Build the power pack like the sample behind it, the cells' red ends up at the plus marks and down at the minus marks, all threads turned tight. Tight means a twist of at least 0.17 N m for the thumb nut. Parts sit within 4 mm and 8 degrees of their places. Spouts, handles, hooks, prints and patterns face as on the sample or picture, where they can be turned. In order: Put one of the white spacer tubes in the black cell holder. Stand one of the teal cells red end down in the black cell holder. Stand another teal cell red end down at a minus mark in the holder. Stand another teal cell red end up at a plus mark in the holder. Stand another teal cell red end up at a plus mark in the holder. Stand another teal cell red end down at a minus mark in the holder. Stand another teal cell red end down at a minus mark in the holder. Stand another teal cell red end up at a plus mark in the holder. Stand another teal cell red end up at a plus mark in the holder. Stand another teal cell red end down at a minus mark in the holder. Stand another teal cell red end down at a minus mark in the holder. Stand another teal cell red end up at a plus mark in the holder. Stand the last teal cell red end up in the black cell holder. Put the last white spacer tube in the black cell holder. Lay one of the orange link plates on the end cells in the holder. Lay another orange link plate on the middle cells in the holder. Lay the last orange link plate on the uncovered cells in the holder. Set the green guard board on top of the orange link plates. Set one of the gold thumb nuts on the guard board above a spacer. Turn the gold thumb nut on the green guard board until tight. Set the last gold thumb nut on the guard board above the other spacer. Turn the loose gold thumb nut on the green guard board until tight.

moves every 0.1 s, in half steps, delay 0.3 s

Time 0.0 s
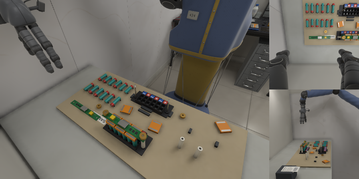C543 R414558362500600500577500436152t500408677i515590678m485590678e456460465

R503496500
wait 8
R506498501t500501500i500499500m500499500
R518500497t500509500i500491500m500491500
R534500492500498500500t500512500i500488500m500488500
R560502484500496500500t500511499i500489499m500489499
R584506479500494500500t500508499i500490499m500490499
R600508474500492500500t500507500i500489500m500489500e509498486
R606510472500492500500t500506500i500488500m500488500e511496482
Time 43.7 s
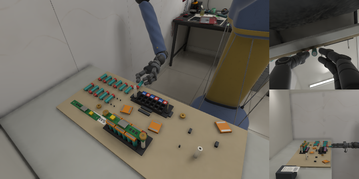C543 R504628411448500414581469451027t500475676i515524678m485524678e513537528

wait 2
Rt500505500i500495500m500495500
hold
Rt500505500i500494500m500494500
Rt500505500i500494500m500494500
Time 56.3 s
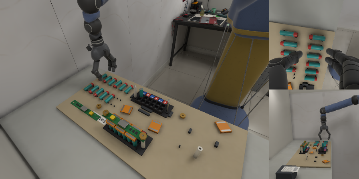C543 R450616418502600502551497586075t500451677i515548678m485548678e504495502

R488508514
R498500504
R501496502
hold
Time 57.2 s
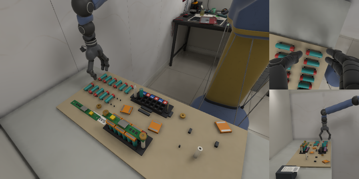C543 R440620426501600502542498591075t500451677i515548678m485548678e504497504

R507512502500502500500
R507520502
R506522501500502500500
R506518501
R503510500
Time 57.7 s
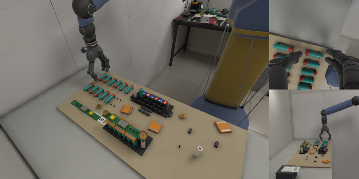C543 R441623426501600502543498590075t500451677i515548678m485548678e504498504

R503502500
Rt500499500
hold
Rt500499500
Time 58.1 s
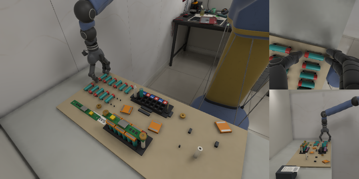C543 R441626426501600502544498590074t500451677i515548678m485548678e503499503

hold
Rt500498500
Rt500504500i500496500m500496500
Rt500511500i500488500m500488500
Rm500488500
Rt500505500i500498500m500498500
Rt500508499i500497499m500497499
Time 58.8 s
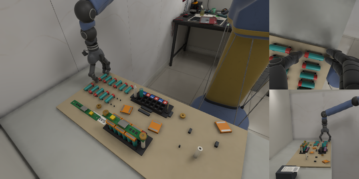C543 R441627426501600501544498590073t500452676i515548678m485547678e504499504

Rt500512498i500495499m500494499
R504498505
R504492505t500511498i500495499m500491499
R505484504t500511498i500496499m500489498
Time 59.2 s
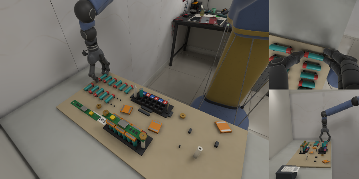C543 R441626426501600501544499590061t500456677i515539678m485541678e504499504

R507472500m500488498
R515464497i500498500m500487498
R536466489
R558474478500498500500
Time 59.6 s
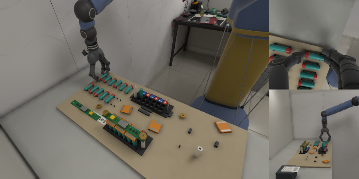C543 R441626426501600502544498590054t500460676i515533677m485541678e504499504

R580484471500496500500
R594492466500496500500
R601496461500496500500
R602496463502496499500e499496491
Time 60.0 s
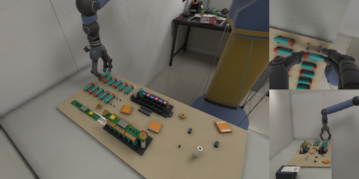C543 R448620423501600502543498590053t500460676i515531677m485542678e504498507

R603496462500496497500e498492487
R601494461500496497500e497494482
R602496463500496497500e496496478
R597500464500496497500
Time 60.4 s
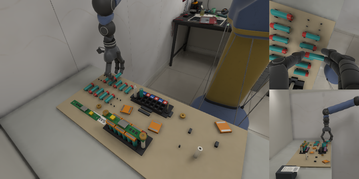C543 R468619415500600502541498591053t500460676i515531677m485542678e504498509

R582510470
R564520476500498500500
R537526486
R519528496499498498500
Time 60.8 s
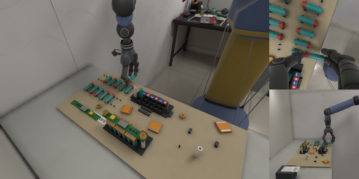C543 R490619407500600502538498593053t500460676i515531677m485542678e504497505

R507520500
R503508500
hold
hold
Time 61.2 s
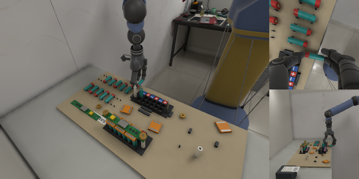C543 R499625403500600503537498593053t500460676i515531677m485542678e503498500

hold
hold
hold
hold
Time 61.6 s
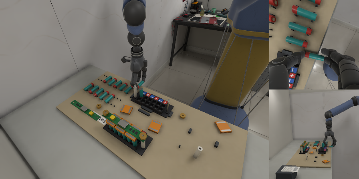C543 R499626403500600502536498593053t500461676i515531677m485542678e503499500

hold
Rt500505499m500493499
Rt500501500m500499500
Rt500498500i500502500m500501500
Rt500497500i500503500m500502500
Rt500496500i500505500m500503500
Rt500494500i500511500m500505499
Rt500494501i500510501m500503500
Rt500494501i500508501m500499500
Rt500495500
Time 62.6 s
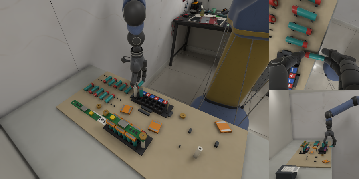C543 R499626403500600502536498593059t500458676i515534677m485544679e503499500

Ri500502500
R503494500t500499500
R503488500t500502500
R503482500t500503500
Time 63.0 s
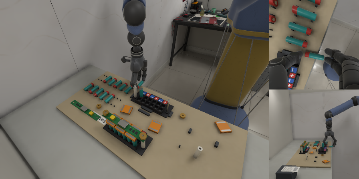C543 R499626403500600502536498593071t500452677i515544678m485546678e503499500

R503478500
R503478500
R503480500e500492497
R501486502
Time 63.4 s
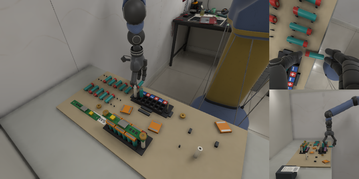C543 R499625403500600502536498593070t500452677i515545678m485545678e503498501

hold
hold
R503496500
hold
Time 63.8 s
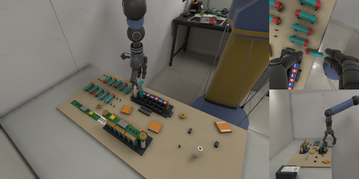C543 R499621403500600502536498593069t500453677i515545678m485545678e503497501

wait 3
R504496502498504501500t500508500i500492500m500491500
R504496505494510502500t500512500i500488500m500488500
R506494508487516502500t500512500i500488500m500488500
R508494511481522504500t500512500i500488500m500487500
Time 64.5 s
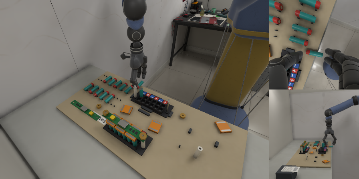C543 R499621403500600502537498593069t500453677i515545678m485545678e503497501

R509494513478528506500t500505500i500497500m500497499
R508496511476530505500t500504499i500497499m500496499
R510496510476530505500t500503500i500497500m500496500
R510494510476530505500t500505500i500495500
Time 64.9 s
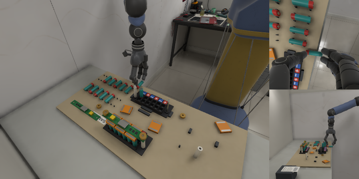C543 R499621405497600492549509587039t500468677i515530678m485530679e505499511

R508494511475530506500m500496500
R509494513475530506500t500501500i500499500m500498500
R511496512475530506500t500505499i500497499m500495499
R510496510476530505500t500502500i500499500m500498500
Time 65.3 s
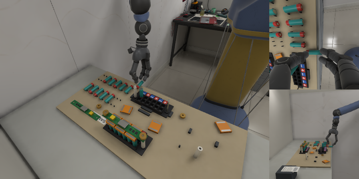C543 R501620406489596476567525570031t500473676i515527678m485526678e509504527

R508498511475528503500t500505499i500496499m500496499
R508498511472526503500t500498501i500500501m500501501
R509500513470524500500m500502500
R509502513469524495500i500501501e543524575
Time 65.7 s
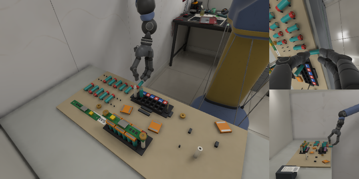C543 R502619408479590463579538548025t500476676i515524677m485523678e515509542

R509504513468522494500t500499500m500501500e545522571
R510506510468522494500e536506560
R511508512468522494500e531496546
R510506510466520495500e525488538
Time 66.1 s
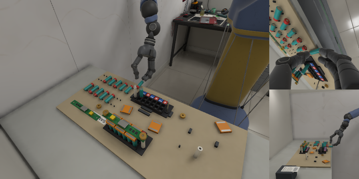C543 R503620410471581449587544522027t500474677i515525678m485524678e523513556

R508504511466520495500e520488527
R509506513466522495500e507484510
R510506510466522495500e494482492
R509506509466520495500e488490484
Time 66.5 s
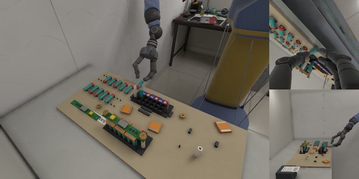C543 R505621412465569437590543497027t500474677i515524678m485524678e529513565

R509506509465518493500e482498476
R508510507466516490500
R505508504465514489500
R504508502465510489500
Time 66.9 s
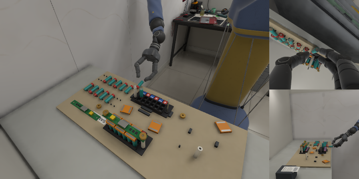C543 R506623414457553427590532470027t500474677i515524678m485524678e528510564

R504510502463508490500
R504510502463508490500
R504508499463510487500
R504508499463510487500
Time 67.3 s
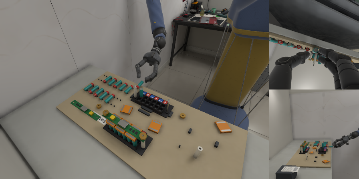C543 R506624415454540420589517457027t500474677i515524678m485524678e524511558

R504510499463510490500
R506510498466508490500
R505506496474506492500
R504504495482504496500e490540453
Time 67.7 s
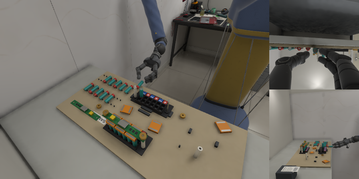C543 R506626415452522415586495449027t500474677i515524678m485524678e514516540

R504502495488504497500
R505502496488504497500e502534489
R504500495488502497500e506532505
R499502496488502497500e508532511
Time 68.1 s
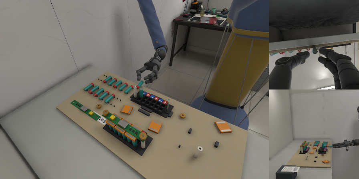C543 R506627415449511415583481448027t500474677i515524678m485524678e510525524

R497500492488502497500e509532509
R497498490488502497500e509530509
R496498491490502497500e508524507
R497498492493500498500e506518505
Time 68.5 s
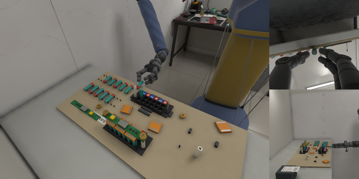C543 R505628413448504415582474449027t500474677i515524678m485524678e511532524

R499498496496500498500e503510500
Re501504502
hold
hold
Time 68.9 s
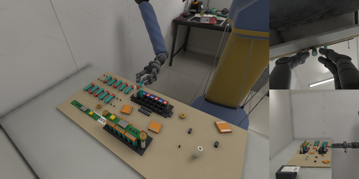C543 R504628411447500415581469450027t500474677i515524678m485524678e512537526

R503496500
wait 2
Rt500505500i500494500m500495500
hold
Rt500505500i500494500m500495500
Rt500505500i500494500m500495500
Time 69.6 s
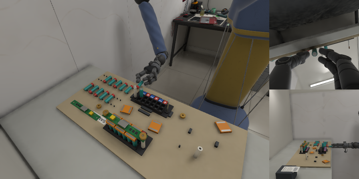C543 R504628411447500415581469450025t500475677i515523678m485523678e513537526

Rt500505500i500494500m500495500
Rt500505500i500494500m500495500
Rt500500499i500499499m500495500
Rm500495500
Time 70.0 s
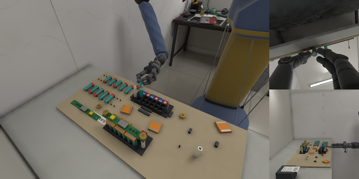C543 R504628411447500415581469450013t500481677i515517679m485518678e513537526

Rt500499500m500495500
Rm500495500
Rt500502499i500497499m500499499
Rt500507497i500495498m500497498
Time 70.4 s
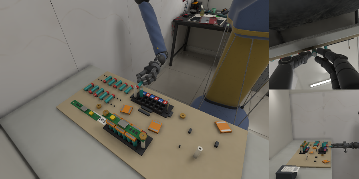C543 R504628411447500415581469450010t500481676i515516678m485512678e513537526

Rt500510496i500492497m500495497
hold
Ri500491497
hold
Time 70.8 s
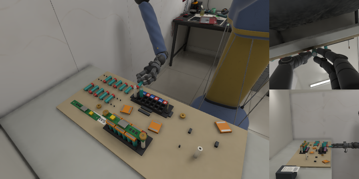C543 R504628411447500415581469450006t500483676i515516678m485508677e513537526

R503494500
R503490500i500490497
R503480500
R503468498503500500500
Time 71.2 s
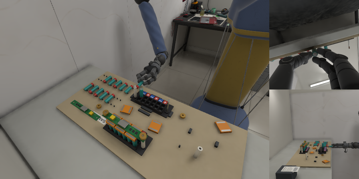C543 R504628411447500415581469450003t500484675i515516678m485504675e513537526

R500456493508500497500
R497448485517498493500
R496442478525496490500
R497442472529496486500
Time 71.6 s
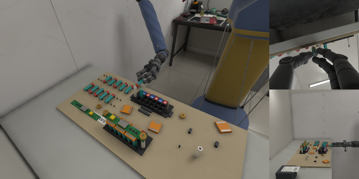C543 R504624411447502415580469449003t500484675i515516678m485504675e513535528

R496444471531496485500
R497448472531496485500
R497452475529496486500
R497452475528496487500
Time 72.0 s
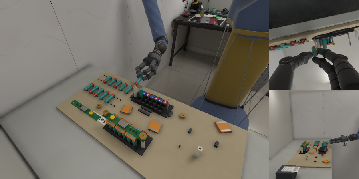C543 R503613405449521417578472445003t500484675i515516678m485504675e515517541

R495454476528496487500
R498456477527496486500
R498458477525496487500
R496462478526496488500
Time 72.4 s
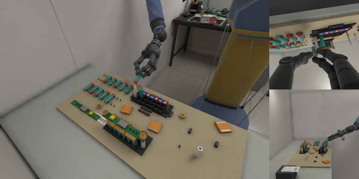C543 R502604399454542422577476441003t500484675i515516678m485504675e521504554

R496464478526496488500
R497466475528496487500
R497470472531496485500
R496472468533496484500
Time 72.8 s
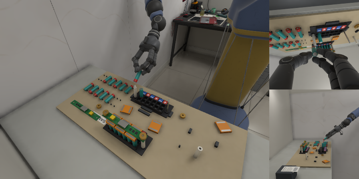C543 R501595394460561432576481438003t500484675i515516678m485504675e522501555

R497476465534496482500
R496480464536494481500
R496486461536494481500
R496492461536494481500
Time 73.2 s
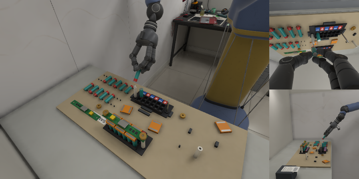C543 R499590389469576444576485437003t500484675i515516678m485504675e517505546

R498498460536494481500
R499502464533494481500
R502504472525494487500
R503504480519496491500e489494434
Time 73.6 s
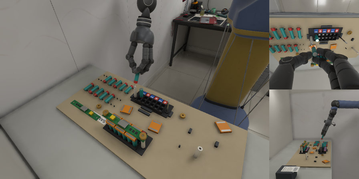C543 R497589382483591463577489438003t500484675i515516678m485504675e508511523

R502502486514498492500t500506498i500489496m500499500e490474443
R501498484512498493500e492464449
R501500484514496492500e494458448
R501504482516496491500e495454439
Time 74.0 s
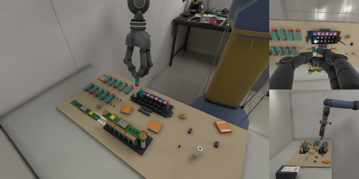C543 R497590377494597479578492438003t500484675i515516678m485504675e503512502

R499506481516496491500e499452431
R497504482517496490500e500452428
R497514485516498491500e503460426
R498532484514498492500e504474428
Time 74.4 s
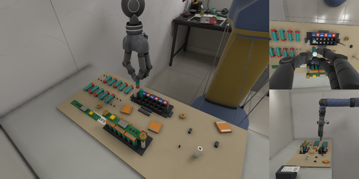C543 R497591373501599489579493440003t500484676i515516678m485503675e502503491

R499550488511498495500e505482439
R501558494e505482459
R501550502e504488478
R504528502e502492489
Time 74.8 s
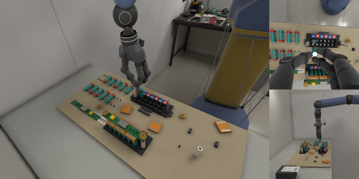C543 R496597370508600500580494441003t500484676i515516678m485503675e502494476

R504512502
R504502502
hold
hold
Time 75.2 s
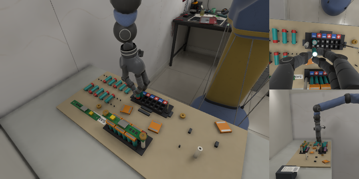C543 R496607369509600502580494441003t500484676i515516678m485503675e503490471

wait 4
R504498505502500499500
R505500511
R506502508
R504504505
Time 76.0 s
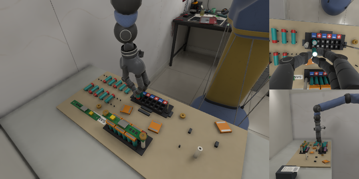C543 R496608370509600501580494441003t500484676i515516678m485503675e503490471

R504506502
R504508502
R503508500
R503506500
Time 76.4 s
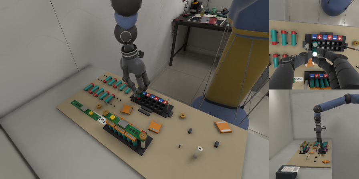C543 R496609371509600502580494441003t500484676i515516678m485503675e503491471

R504506502
R504508502
R502506503
R503502500
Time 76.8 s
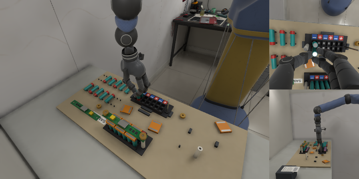C543 R496612371509600502580494441003t500484676i515516678m485503675e503492471

R503498500
hold
hold
hold
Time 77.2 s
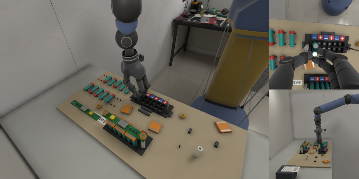C543 R496613371509600502580494441003t500484676i515516678m485503675e503493471

Rt500504499i500492497
Rt500501500i500498500
Rt500499500i500501500m500501500
Rt500498500i500503500m500503500
Rt500497499i500503499m500504500
Rm500504500
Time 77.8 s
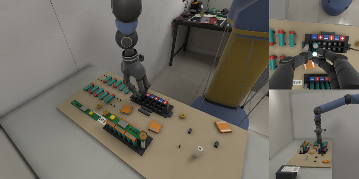C543 R496613371509600502580494441004t500483676i515516679m485503675e503493471

Rt500499500i500501500m500507501
Rm500509501
R503494500m500508502
R503488500m500506502
